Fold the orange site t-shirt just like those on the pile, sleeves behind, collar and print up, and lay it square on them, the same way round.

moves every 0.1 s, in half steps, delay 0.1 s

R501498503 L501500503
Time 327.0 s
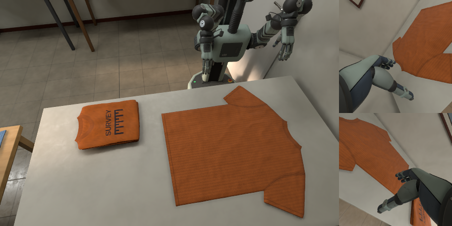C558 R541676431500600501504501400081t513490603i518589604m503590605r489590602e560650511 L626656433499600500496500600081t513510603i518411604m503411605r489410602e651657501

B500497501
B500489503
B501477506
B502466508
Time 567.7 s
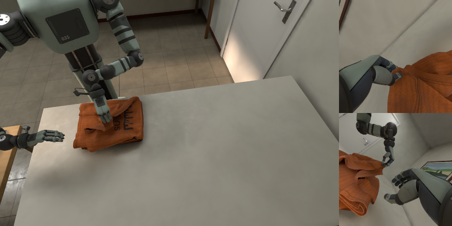C558 R365697335569571512570430512035t513516604i518563605m503563605r489564602e299629354 L414688358503599486458513590000t514462602i517450606m502453605r490459602e445674443

L477474528498510499500
L473478531499510497500
L469484531501510498500
L466490532501510498500
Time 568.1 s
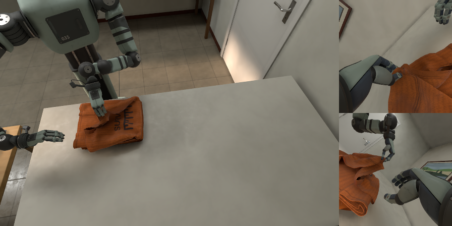C558 R365697335569571512570430512035t513516604i518563605m503563605r489564602e299629354 L408684364502599486465514593000t514462602i517450606m502453605r490459602e440677446

L464496535501512498500
L461502538501512498500
L460508539500512500500
L460516539500512500500
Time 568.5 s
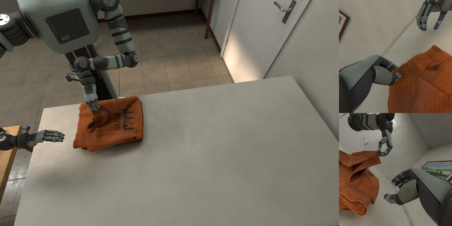C558 R365697335569571512570430512035t513516604i518563605m503563605r489564602e299629354 L400684372502599486474514595000t514462602i517450606m502453605r490459602e437679449

L461520538501512498500
L461522538501512498500
L463526537501512498500
L466528536501512498500
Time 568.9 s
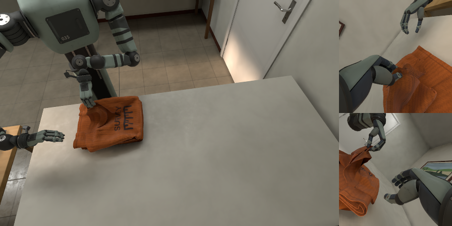C558 R365697335569571512570430512035t513516604i518563605m503563605r489564602e299629354 L391690379503599486483514598000t514462602i517450606m502453605r490459602e440679450

L466528536500512500500
L471530536500512500500
L474530534501512498500
L478532531501512498500
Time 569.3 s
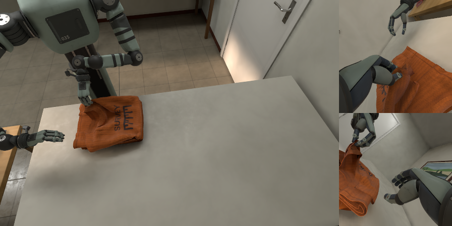C558 R365697335569571512570430512035t513516604i518563605m503563605r489564602e299629354 L384696386503599486492514599000t514462602i517450606m502453605r490459602e445676449

L481534530500512500500
L483532530500510500500
L484532528501510498500
L487530527501510498500
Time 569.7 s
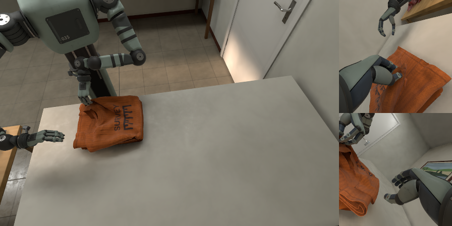C558 R365697335569571512570430512035t513516604i518563605m503563605r489564602e299629354 L380704392503599486501514599000t514462602i517450606m502453605r490459602e450670442

L491528525500508500500
L492528523500508500500
L493526521500508500500
L494522519500506500500
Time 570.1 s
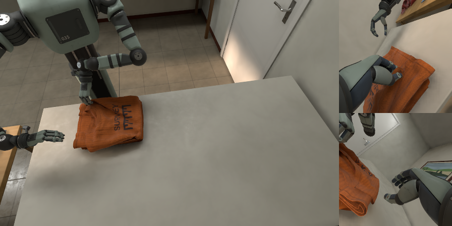C558 R365697335569571512570430512035t513516604i518563605m503563605r489564602e299629354 L378710397502599486507514599000t514462602i517450606m502453605r490459602e452662434

L496520516503506499500
L499512511
hold
hold
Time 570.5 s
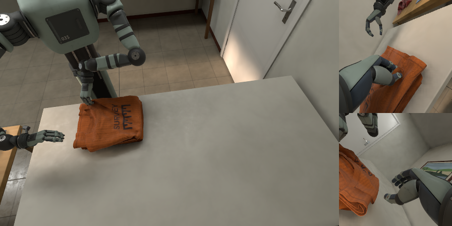C558 R365697335569571512570430512035t513516604i518563605m503563605r489564602e299629354 L377713399502599487510513599000t514462602i517450606m502453605r490459602e452660431

hold
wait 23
L500498504498500499500
L501498507t503472483i499524488m502511494
Lt500488494i500513494m501504497r499495500
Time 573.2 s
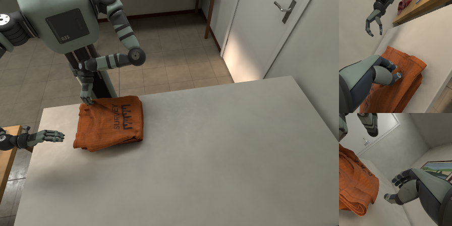C558 R365697335569571512570430512035t513516604i518563605m503563605r489564602e299629354 L377713399503599486510513599000t514462602i517450606m502453605r490459602e451660431

L502500505t498503501i500505498m501501499r500494500
L501500507t498511502i500499499m500497500r500490500
L501500507499500502500t497509502i500501499m500500499r500496500
L501500507t498511501i500497500m500496500r500495500
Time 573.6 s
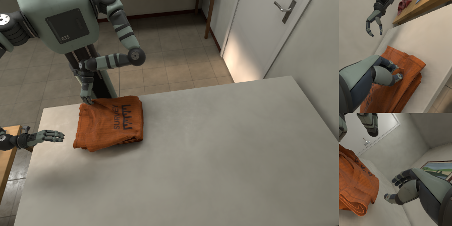C558 R365697335569571512570430512035t513516604i518563605m503563605r489564602e299629354 L377713400502599486510514599006t513469604i518451605m503451605r490451602e452659430

L502498505t499503500i500499500m500498500r500498500
L501498507t500504500i500496500m500495500r500495500
L502500508t501500500i500498500m500498500r500498500
Lt501503500i500495500m500496500r500495500
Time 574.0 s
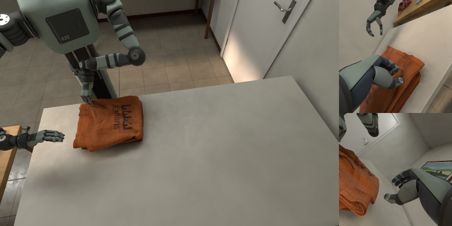C558 R365697335569571512570430512035t513516604i518563605m503563605r489564602e299629354 L377713401502599486510514599015t512475604i518448605m503447605r490447602e452659430

L502498505t500501500i500498500m500499500r500498500
L499492506t500504500i500495500m500496500r500495500
L500484504t500507500i500493500m500493500r500493500
L501480503t500508500i500493500m500492500r500493500
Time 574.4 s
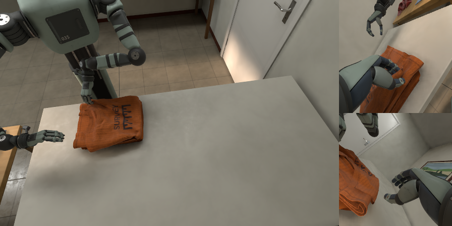C558 R365697335569571512570430512035t513516604i518563605m503563605r489564602e299629354 L377712402502599486510514599022t513478604i518443605m503443605r490442602e452661432

L501478503500502500500i500495500e502526529
L501476503500512500500e510510519
L503474502500522500500e524488502
L507474499499528502500e531472494
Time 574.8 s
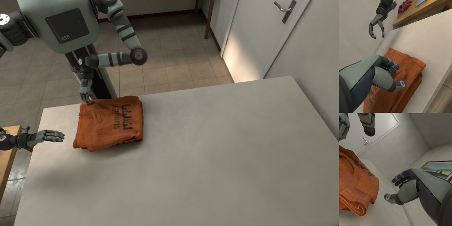C558 R365697335569571512570430512035t513516604i518563605m503563605r489564602e299630354 L378707402501599486516514598035t513484604i518437605m503437605r490437602e455662436

L508472498499530502500e533466491
L511470497499528502500e534458492
L514470496499526502500e539444487
L519472495499528502500e544434495
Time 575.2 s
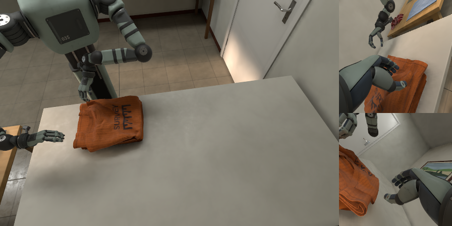C558 R365697335569571512570430512035t513516604i518563605m503563605r489564602e299629354 L380701401497599486537514592035t513485604i518437605m503437605r490437602e463653434

L523470492501528503500e546442508
L527470492501528503500
L532470493499528502500
L537470491499528502500
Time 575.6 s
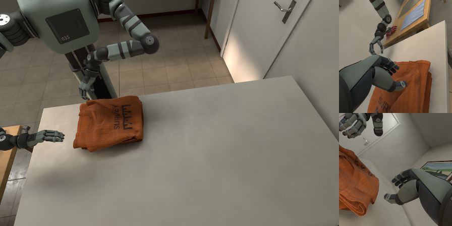C558 R365697335569571512570430512035t513516604i518563605m503563605r489564602e299629354 L385695399494599487556514582035t513485604i518437605m503437605r490437602e473641438

L541472493500528500500
L546474496499528502500
L547474499499528502500
L551474503499528502500
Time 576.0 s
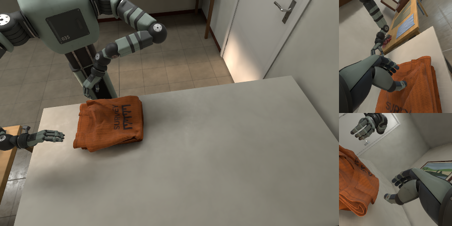C558 R365697335569571512570430512035t513516604i518563605m503563605r489564602e299630354 L394689397491599489572515568035t513485604i518437605m503437605r490437602e482632446

L553476504501528503500e527472545
L554476505501528503500e522474542
L557478509500528500500e517472535
L556480511500528500500
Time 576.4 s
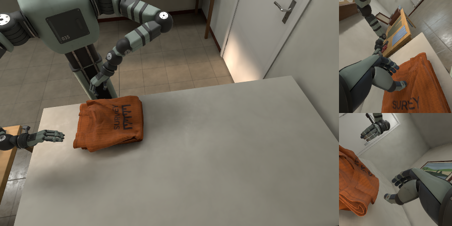C558 R365697335569571512570430512035t513516604i518563605m503563605r489564602e299630354 L406684398488599491585515551035t513485604i518437605m503437605r490437602e487625456

L555480512501528503500
L554482514499528502500
L552484513500528500500
L550484512500528500500
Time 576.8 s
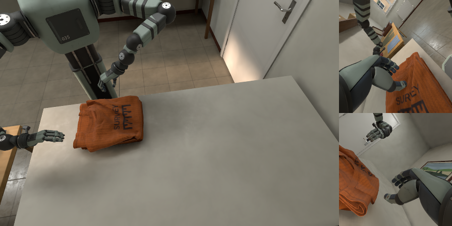C558 R365697335569571512570430512035t513516604i518563605m503563605r489564602e299630354 L418680400486599494594516531035t513485604i518437605m503437605r490437602e490619462

L546484512500526500500
L543486513502516501500
L542486512
L537488512500502500500
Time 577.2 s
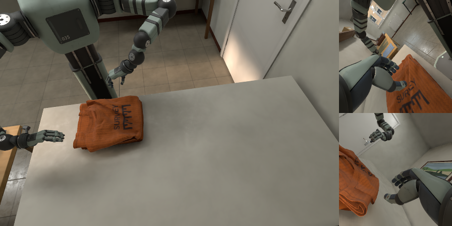C558 R365697335569571512570430512035t513516604i518563605m503563605r489564602e299630354 L428677403484599497597516517035t513485604i518437605m503437605r490437602e491615464

L531490510
L518494508
hold
hold
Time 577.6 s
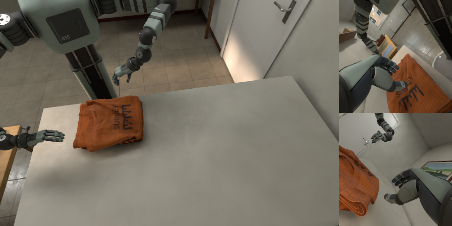C558 R365697335569571512570430512035t513516604i518563605m503563605r489564602e299630354 L434675404484599497597516516035t513485604i518437605m503437605r490437602e491614467

hold
L499500502
R502500505 Le502510497
R507504508
R512510511
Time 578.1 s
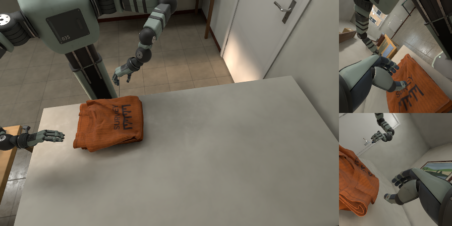C558 R365697335569571512570430512035t513516604i518563605m503563605r489564602e299630354 L434675404484599497597516516035t513485604i518437605m503437605r490437602e491615467

R515516513e500516504
R518520517e503518504
R520522518
R522524519
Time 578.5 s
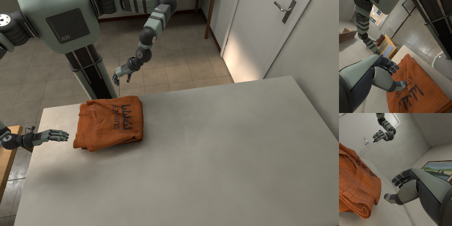C558 R369701338570571512570429512035t513516604i518563605m503563605r489564602e300633354 L434675404484599497597516516035t513485604i518437605m503437605r490437602e491615467

R524524518
R522524519
R522522519
R520520518
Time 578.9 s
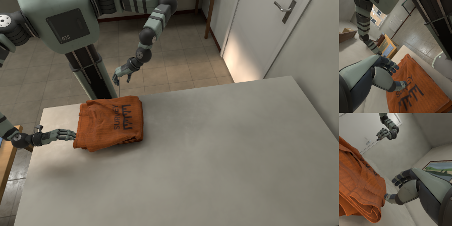C558 R374707342569571512570430512035t513516604i518563605m503563605r489564602e304637354 L434675404484599497597516516035t513485604i518437605m503437605r490437602e491615467

R516516516
R514514512
hold
hold
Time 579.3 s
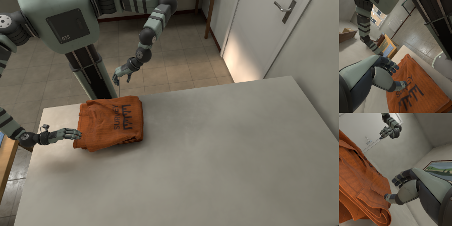C558 R378711344569571512570430512035t513516604i518563605m503563605r489564602e307640354 L434675404484599497597516516035t513485604i518437605m503437605r490437602e491615467

hold
hold
R506508506499500497500
R514518508
R516520509
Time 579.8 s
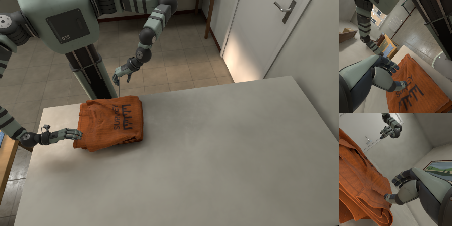C558 R378712345570570512569429512035t513516604i518563605m503563605r489564602e308643355 L434675404484599497597516516035t513485604i518437605m503437605r490437602e491615467

R514520508
R515518506500500500500
R513514505
R514508503
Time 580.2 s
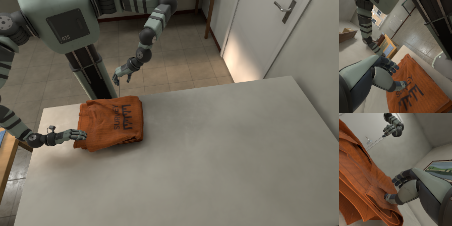C558 R382717346570570512569429512035t513516604i518563605m503563605r489564602e311647356 L434675404484599497597516516035t513485604i518437605m503437605r490437602e491615467

R514504503
R516500504
R515498506
R515496506
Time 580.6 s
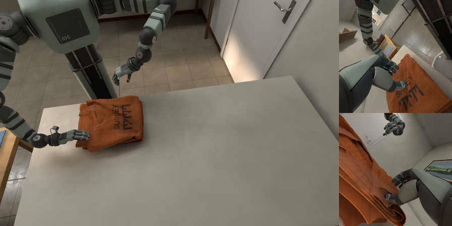C558 R385718346570570512569429512035t513516604i518563605m503563605r489564602e313648356 L434675404484599497597516516035t513485604i518437605m503437605r490437602e491615467

R516496504
R514496503
R511494504
R509490505
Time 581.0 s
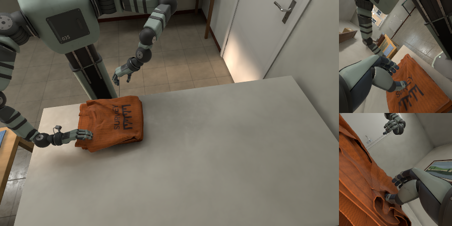C558 R388717347570570512569429512035t513516604i518563605m503563605r489564602e315647355 L434675404484599497597516516035t513485604i518437605m503437605r490437602e491615467

R507490504
R503490502
R503490502
R501492503
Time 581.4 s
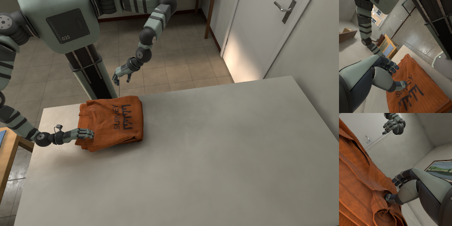C558 R390715347570570512569429512035t513516604i518563605m503563605r489564602e315645354 L434675404484599497597516516035t513485604i518437605m503437605r490437602e491615467

hold
hold
hold
R503494504
R504492505501500503500
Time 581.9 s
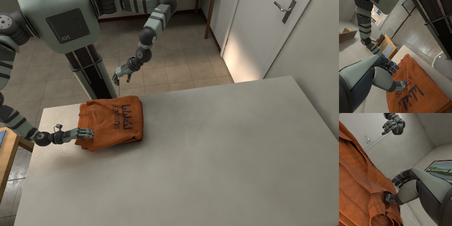C558 R390715347570570512569429512035t513516604i518563605m503563605r489564602e315644354 L434675404484599497597516516035t513485604i518437605m503437605r490437602e491615467

R504490505
R503488504500500500500
R503486504
R503486504
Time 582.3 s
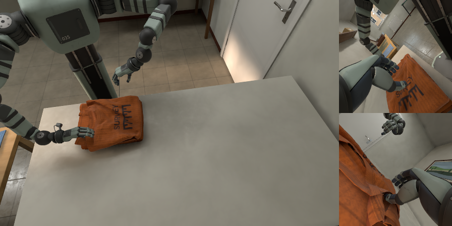C558 R391713348570571512570429512035t513516604i518563605m503563605r489564602e315641353 L434675404484599497597516516035t513485604i518437605m503437605r490437602e491615467

R501488503
R502488501
R501492503
hold
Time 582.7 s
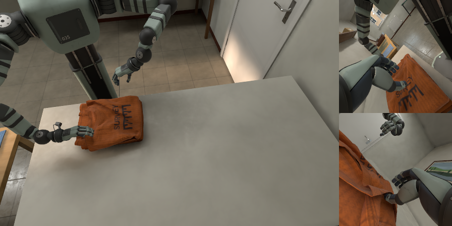C558 R392710348570571512570429512035t513516604i518563605m503563605r489564602e315639352 L434675404484599497597516516035t513485604i518437605m503437605r490437602e491615467

hold
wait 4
R499500502t500501500i500499500m500498500r500498500
R497502501t500504500i500498500r500495500
R496502503t501517496i500491498m500495498r500494500
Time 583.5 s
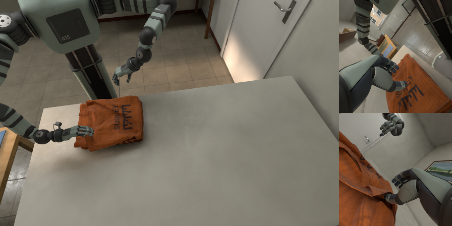C558 R391711348570571512570429512033t513517604i518562605m503562605r489562602e315640352 L434675404484599497597516516035t513485604i518437605m503437605r490437602e491615467

R496502503t500502500i500498500m500498500r500499500
R496502503t500501501i500497501m500496501r500497500
R496502503t499499502i500498501m500497501r500495500
R496502503i500496500m500495500r500495500
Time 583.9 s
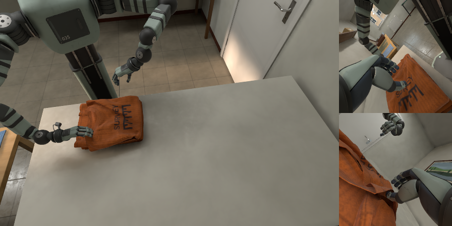C558 R391711348570571512570429512023t513522605i518557605m503557606r489558602e315641352 L434675404484599497597516516035t513485604i518437605m503437605r490437602e491615467

R497502501t500505500i500494500m500494500r500495500
R497502501t500505500i500495500m500495500r500495500
R497502501t500506500i500495500m500495500r500495500
R497502501t500505499m500498499r500495500
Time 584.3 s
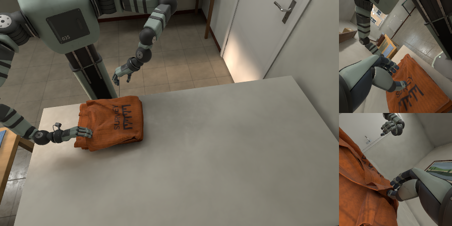C558 R390712348570571512570429512011t513528605i518551605m503551605r489551602e314641353 L434675404484599497597516516035t513485604i518437605m503437605r490437602e491615467

R496504503t501513495i500492497m500496498r500494500
Rt500502500i500499500m500498500r500499500
R496502503t500501501i500497501m500496501r500497500
Rr500495500
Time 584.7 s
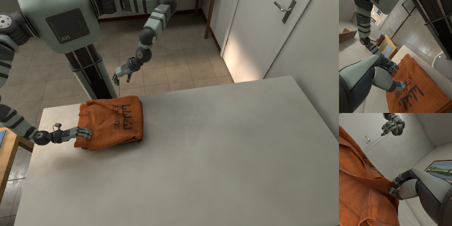C558 R389713348570571512570429512003t513533604i518548605m503548605r489547602e314642353 L434675404484599497597516516035t513485604i518437605m503437605r490437602e491615467

Rt500503500i500495500m500495500
Rt500505500i500493499m500494500r501494500
Rt500506500m500494500r501495500
Rt500505500i500493498m500493499
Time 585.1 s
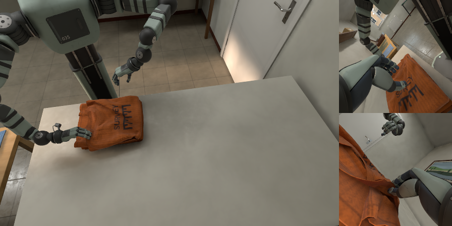C558 R389713348570571512570429512000t513532606i518545606m503544607r490540602e314642353 L434675404484599497597516516035t513485604i518437605m503437605r490437602e491615467

Rt501517494i499489496m501494497
R499488502499502502500t503534484i497480491m501489493
R497478501500506504500t506546471i496473485m502485490
R496472503500506504500
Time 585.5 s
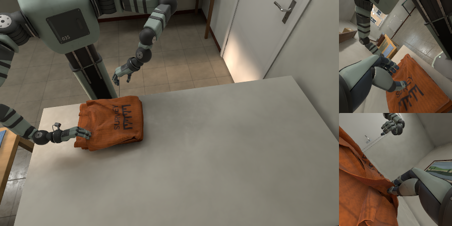C558 R389711347569572511571430511000t513532606i518543606m506543607r490538602e313639352 L434675404484599497597516516035t513485604i518437605m503437605r490437602e491615467

R496470503500506504500i496474485
R496468503500506504500
R496464503500506504500
R498464503500506504500
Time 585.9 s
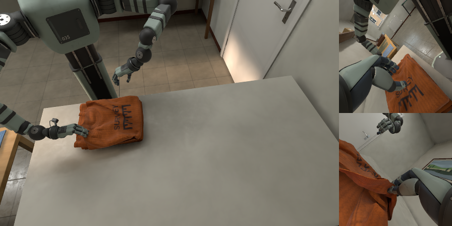C558 R389704347567574507574433507000t513533606i518543606m503542606r490538602e310630350 L434675404484599497597516516035t513485604i518437605m503437605r490437602e491615467

R499464506500506504500
R500476504m502486492
hold
hold
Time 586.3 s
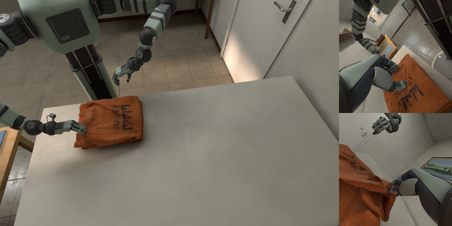C558 R388700348565575505575434505000t513533606i518543606m503541606r490538602e308624350 L434675404484599497597516516035t513485604i518437605m503437605r490437602e491615467

hold
hold
hold
hold
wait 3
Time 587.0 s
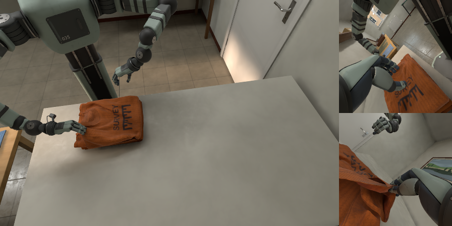C558 R389700348566575506575434505000t512536605i518543606m503540605r490538602e308624350 L434675404484599497597516516035t513485604i518437605m503437605r490437602e491615467

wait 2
R501490510502502501500e489496503
R502482517501504503500e487484502
R503476523501504503500
R504474525500506504500
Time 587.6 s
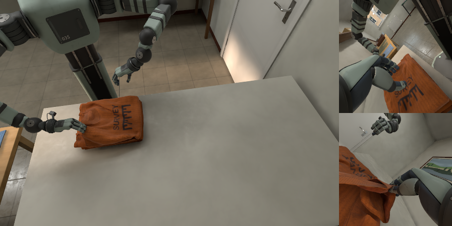C558 R389696351565576505576435503000t512536605i518543606m503540605r490538602e306621350 L434675404484599497597516516035t513485604i518437605m503437605r490437602e491615467

R508472527500506504500
R508472530500506504500
R509472533500506504500
R512470536500506504500
